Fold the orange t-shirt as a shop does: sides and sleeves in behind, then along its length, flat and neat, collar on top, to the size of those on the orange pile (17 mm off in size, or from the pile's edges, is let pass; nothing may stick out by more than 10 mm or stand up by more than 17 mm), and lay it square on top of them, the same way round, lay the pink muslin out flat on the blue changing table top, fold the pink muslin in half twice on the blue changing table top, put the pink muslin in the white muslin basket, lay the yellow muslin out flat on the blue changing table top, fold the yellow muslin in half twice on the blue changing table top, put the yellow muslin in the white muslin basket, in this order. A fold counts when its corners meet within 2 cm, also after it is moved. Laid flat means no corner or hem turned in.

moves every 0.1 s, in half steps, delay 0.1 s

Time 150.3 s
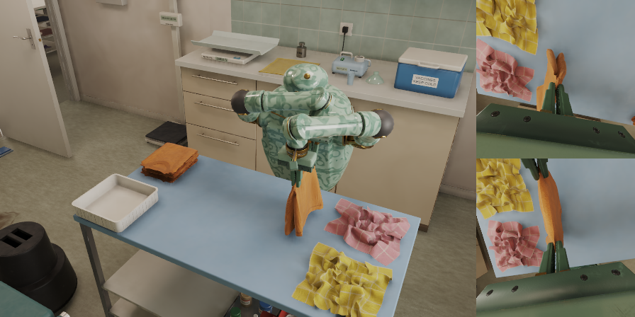C531 R559691558489597476411501545005e500652600 L543694527506599509411501545005e608647547

R458534524498500494500 L462534522496500494500
R458534524498500496500 L462532522
R462534522498500496500 L464532520498500496500
R464534520500500496500 L466532520498500496500
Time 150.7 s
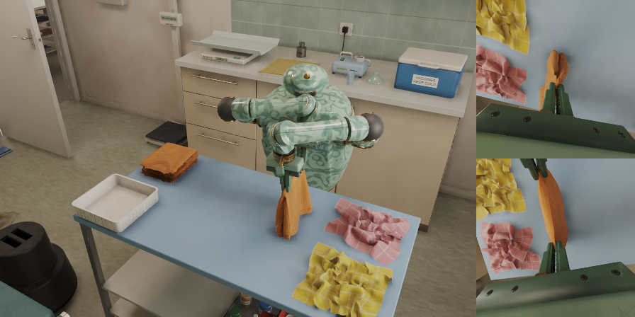C531 R551699562493596474411506546005e487658600 L536701532510599507411506546005e600650547

R462532522500500496500 L464532520498500496500
R462532522498502496500 L464530520498500498500
R464530522 L464530520498502498500
R464530520500500498500 L466528520498502498500
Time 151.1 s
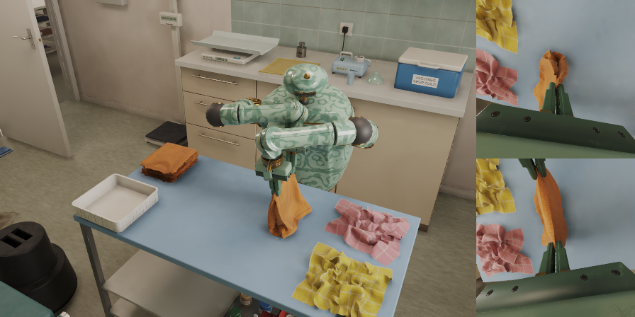C531 R543707566496596473412509546005e476665602 L528708535513599505411509545005e592654547

R464530520 L466530520
R464530520 L466528518
R466530520 L466530518
R466530520 L468528518
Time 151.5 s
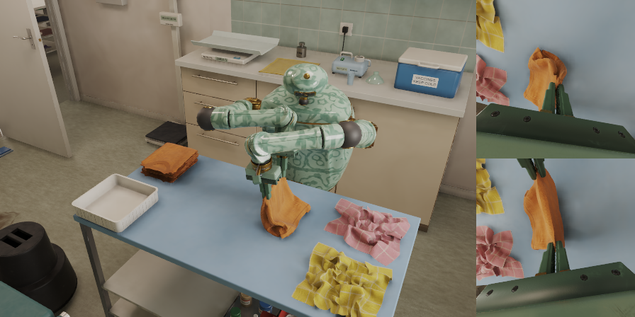C531 R535713570497596473412510545005e467670605 L520715539514599505412510546005e584658549

R466530520 L468528518
R468530518 L468526518
R470528516 L470526518
R470526518 L470524516
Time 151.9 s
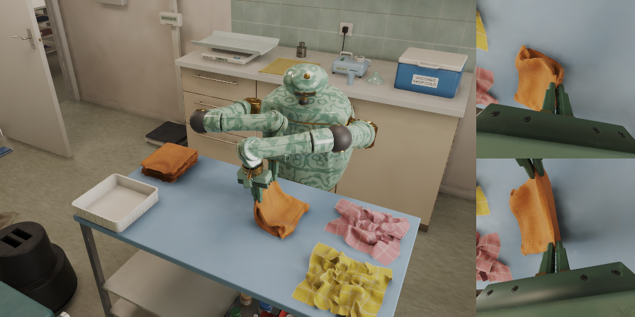C531 R527720574497596473412510545005e460675610 L513721543514599505412510546005e577662550

R470526518 L472526516
R472526516 L472526516
R474526514 L472524516
R474524516 L474522514
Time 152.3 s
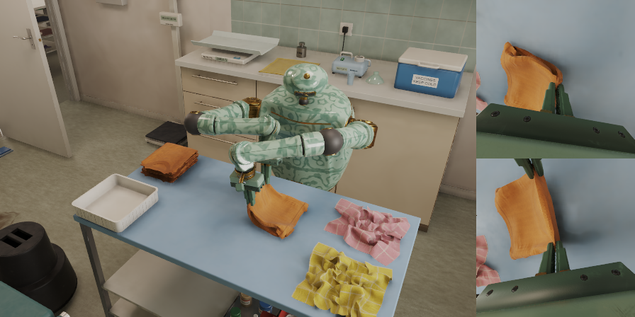C531 R521726577497596473412510545005e454679614 L507727546514599505412510546005e571666553

R474524516 L476522514
R476524514 L476524514
R478524512 L478522514
R478522512 L480520512
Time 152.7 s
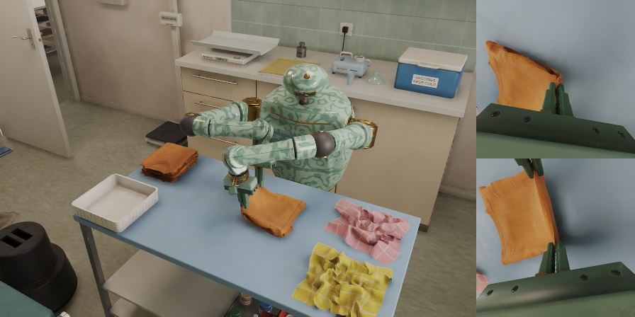C531 R515731580497596473411510545005e449683619 L501732549514599505412510546005e565671556

R478522512500502502500 L480520512
R480520512 L480520512500500502500
R482520512 L482518512
R482520512 L482516510
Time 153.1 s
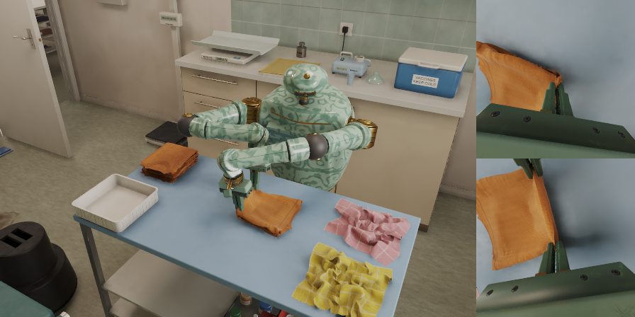C531 R511736582496596473412510546005e445685624 L497737552513599505412510546005e561675559

R484518510 L484516510
R486516510500500502500 L484516508500500502500
R488514508 L486514508
R492508506
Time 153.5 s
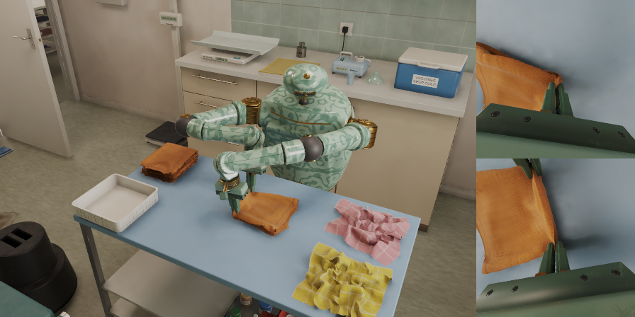C531 R507740585496596473412509546005e443688627 L493741553513599505412509546005e557678562

hold
R500500500
L500502500
hold
